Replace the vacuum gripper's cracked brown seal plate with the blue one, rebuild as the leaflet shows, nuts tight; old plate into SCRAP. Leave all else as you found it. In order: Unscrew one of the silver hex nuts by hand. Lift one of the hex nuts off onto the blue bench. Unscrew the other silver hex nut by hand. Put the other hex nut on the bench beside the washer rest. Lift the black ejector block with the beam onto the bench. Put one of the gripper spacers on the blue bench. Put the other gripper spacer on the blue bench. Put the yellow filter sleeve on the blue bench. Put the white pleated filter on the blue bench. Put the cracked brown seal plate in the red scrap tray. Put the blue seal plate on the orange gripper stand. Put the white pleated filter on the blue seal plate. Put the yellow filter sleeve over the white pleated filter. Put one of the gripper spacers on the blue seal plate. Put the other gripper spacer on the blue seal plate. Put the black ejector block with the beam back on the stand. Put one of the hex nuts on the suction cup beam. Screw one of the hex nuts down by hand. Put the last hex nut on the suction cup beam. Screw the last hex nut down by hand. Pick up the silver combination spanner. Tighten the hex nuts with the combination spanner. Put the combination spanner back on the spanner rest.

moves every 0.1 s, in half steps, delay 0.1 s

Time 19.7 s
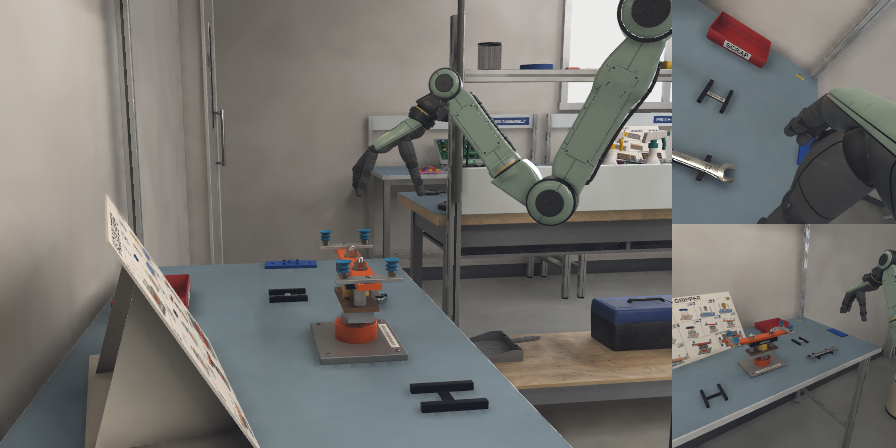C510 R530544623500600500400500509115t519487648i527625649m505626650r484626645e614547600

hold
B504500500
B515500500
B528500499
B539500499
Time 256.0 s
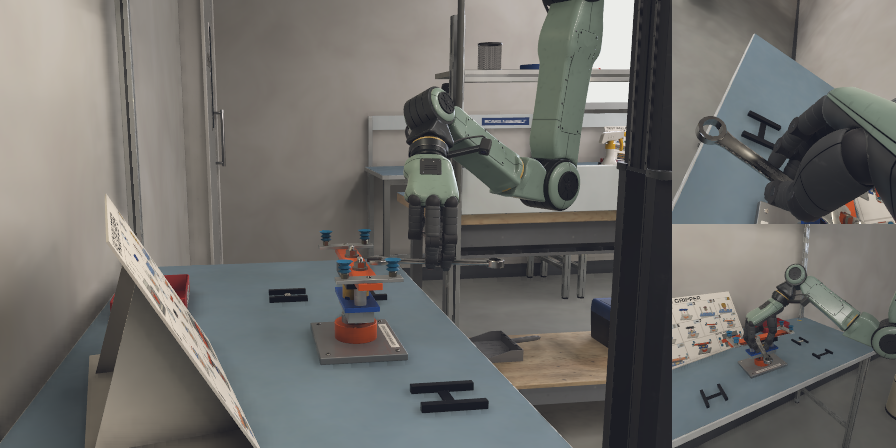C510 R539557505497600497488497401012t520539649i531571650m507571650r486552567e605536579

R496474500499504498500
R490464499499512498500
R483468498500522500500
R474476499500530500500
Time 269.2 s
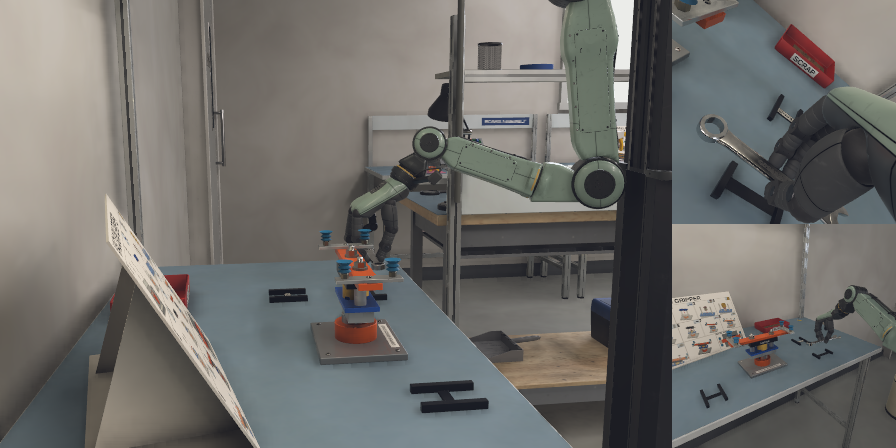C510 R518575594499600503401499489012t520539648i530571650m508570650r486552567e630536582

R500510500e500510500
R500524500e500528500
R500538500e500540500
R500542500e500542500
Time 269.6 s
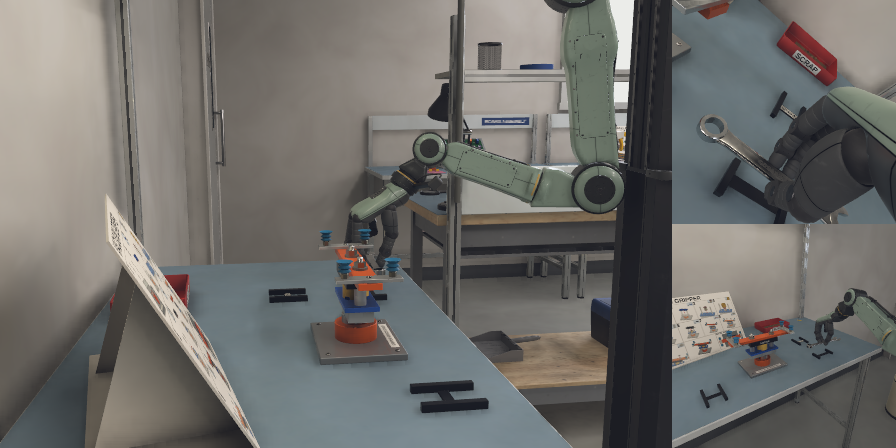C510 R518579594499600503401499489012t520539648i530571650m508570650r486552567e630539582

R500538500e500540500
R500526500e500532500
Rt502522492m499489494
hold
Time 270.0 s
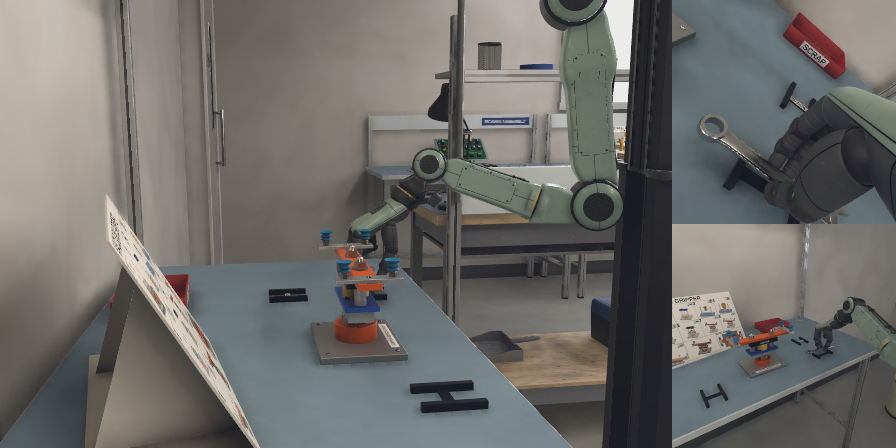C510 R518586594498600503401499489012t520539648i530571650m508570650r486552567e630547582

hold
hold
hold
R500508500500496500500
R501516502498494501500
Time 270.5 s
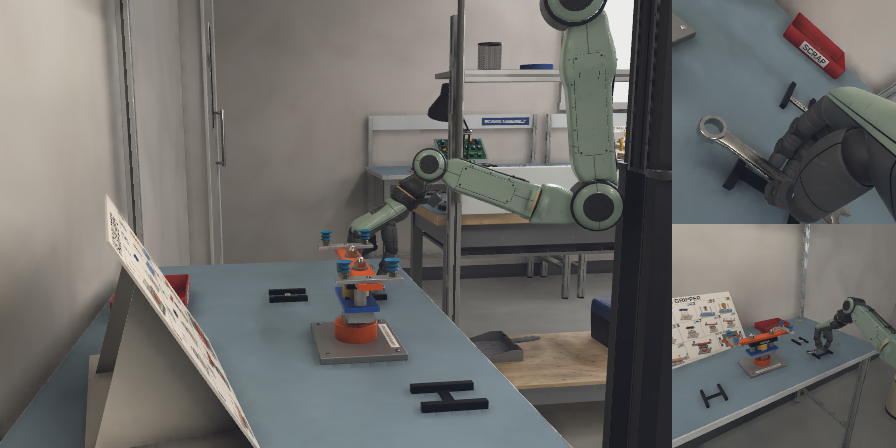C510 R518586594498600503401499489012t520539648i530571650m508570650r486552567e630547582

R499518503498494501500
R499518503498496501500
R500516500
R500514500t501517495i499492498m499492497
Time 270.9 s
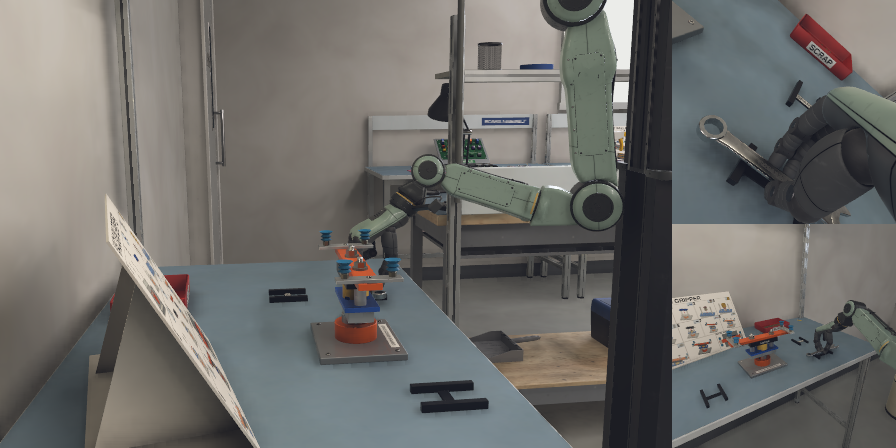C510 R517590595498600501401498485012t520539648i530571650m508570650r486552567e630547582

Rt500506498i500497499m500497499
Rt500499500i500500499m500501500
Ri500501500
hold
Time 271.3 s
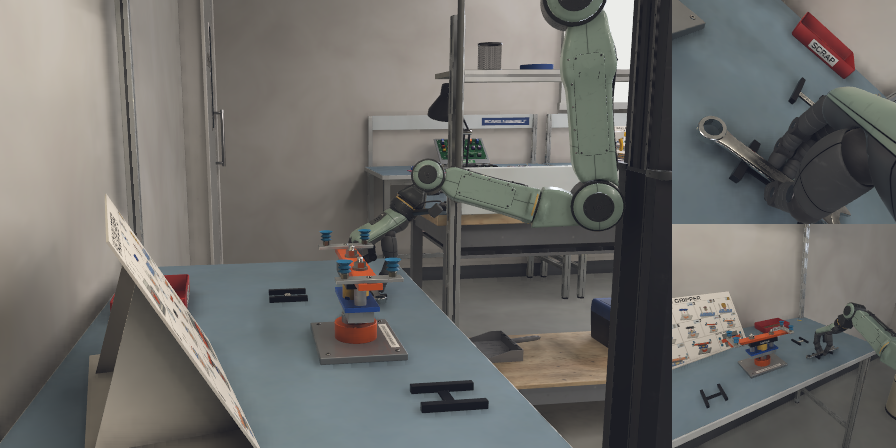C510 R517591595498600501401498485014t520538648i530571650m508571650r486552567e630547582

Rt500500499i500501500m500501500
Rt500498500i500503500m500503500
Rt500493500i500507500m500509499r500498504
Rr500497507
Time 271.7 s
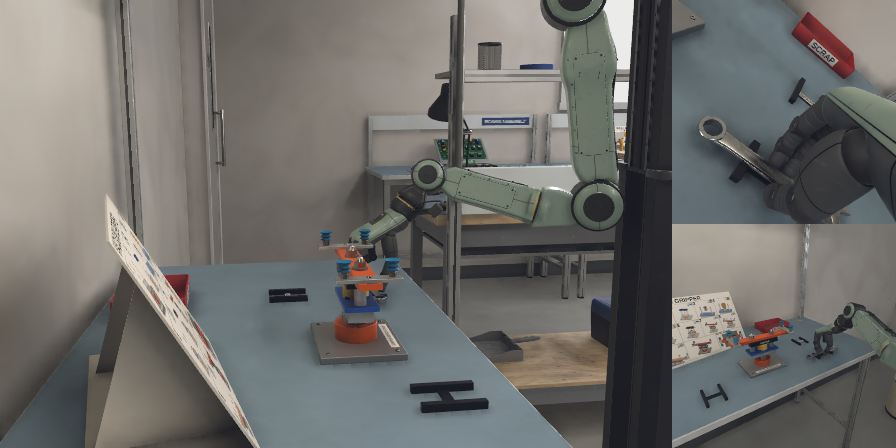C510 R517591595498600501401498485017t520537648i530573650m508573650r486552567e630547582

Rt500496500m500505500r500497508
Rt499500500r500498507
Rr500499505
Rr500500504
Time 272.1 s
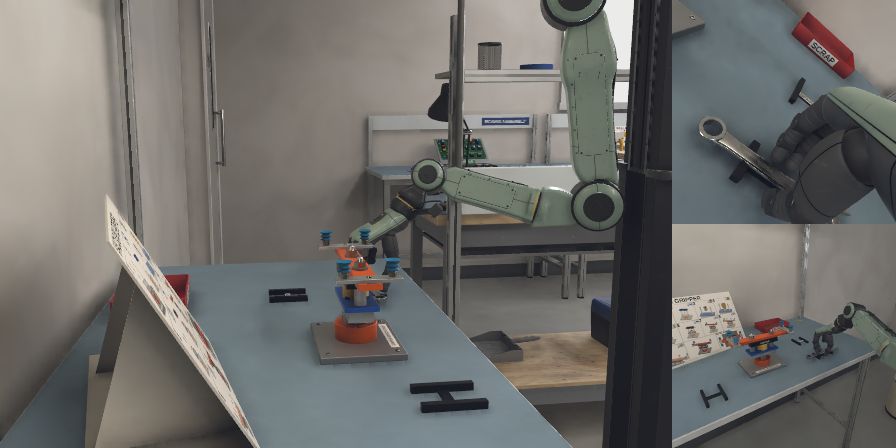C510 R517591595498600501401498485030t520531648i530580650m508581650r487548576e630547582

hold
hold
hold
R500490500
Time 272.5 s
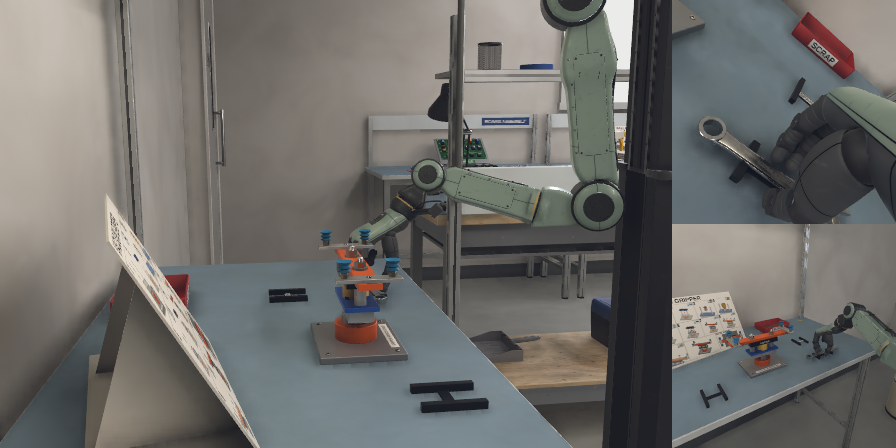C510 R517591595498600501401498485029t519532648i530580650m508581650r487548579e630547582

R500476500
R502454499
R507434500t500498500i501502500m500502500
R523420503t500495500i501506500m500505500
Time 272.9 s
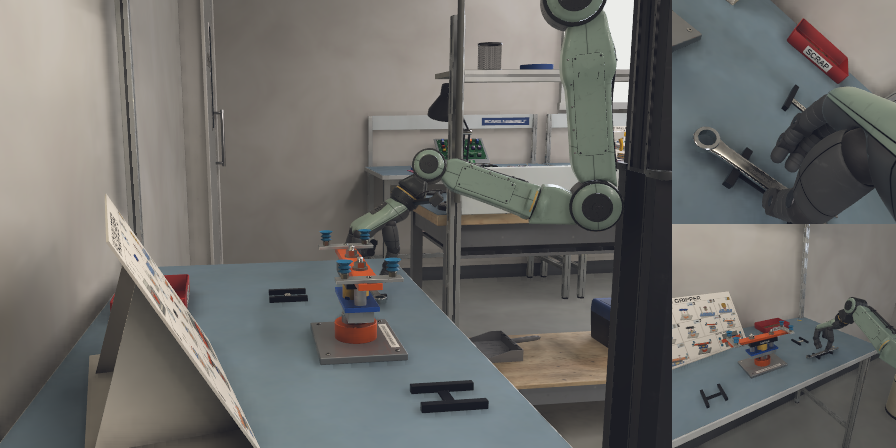C510 R518584594497600501401498485029t519532648i530580650m508581650r487548580e630547582

R540414505t500492500i500509500m500508500
R547422505t500490500i500511500m500510500
R544436505t500489500i500510500m500510500
R533458504m500507500
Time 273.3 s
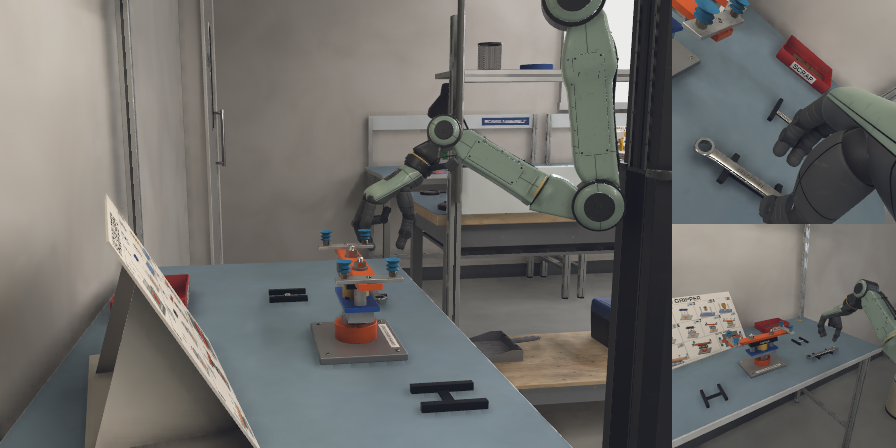C510 R526566595497600501401497485049t519522648i531591650m508590650r487548580e631547581

R518474503
R508488502
hold
hold
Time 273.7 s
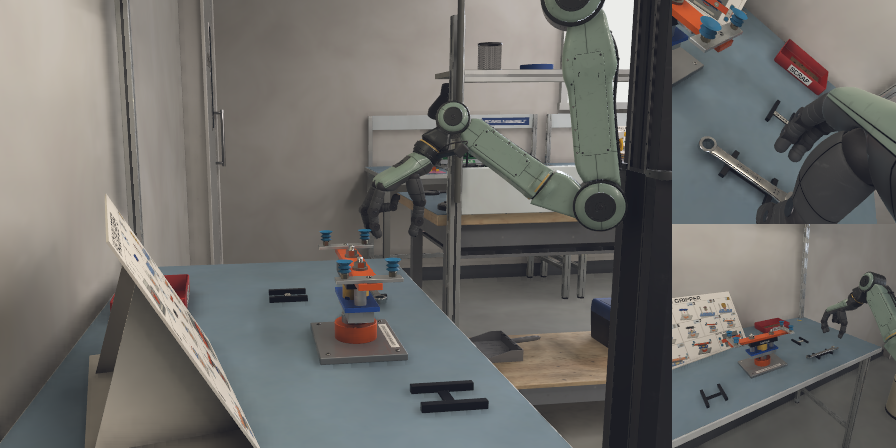C510 R530561596497600501401498485060t519516648i531595650m508595650r487548580e631547580

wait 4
R499500498
hold
hold
hold
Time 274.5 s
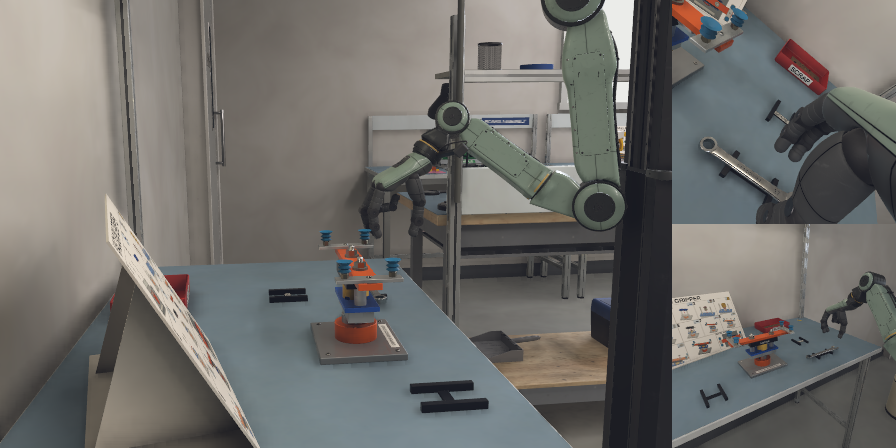C510 R530561596498600501401498485060t519516648i531595650m508595650r487548580e631547580

hold
hold
hold
hold
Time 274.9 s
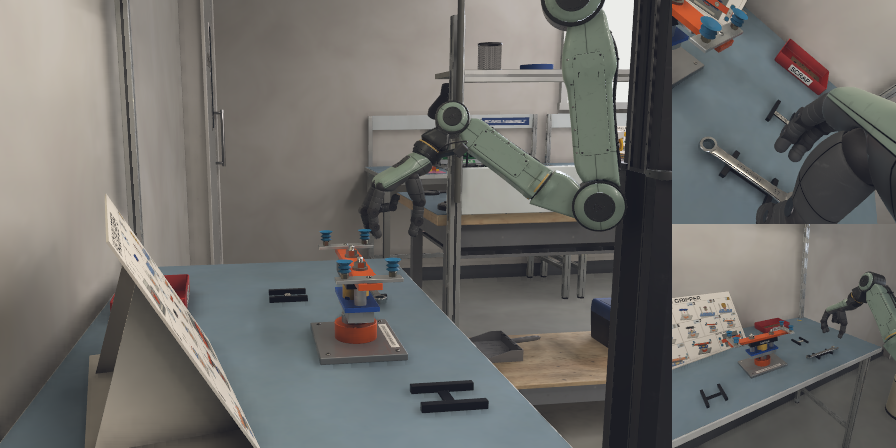C510 R530561596498600501401498485060t519516648i531595650m508595650r487548580e631547580

hold
hold
hold
hold
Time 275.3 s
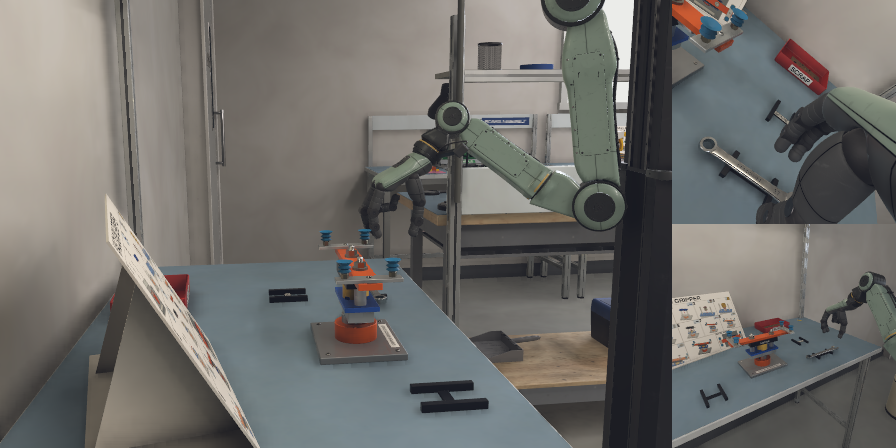C510 R530561596498600501401498485060t519516648i531595650m508595650r487548580e631547580

done
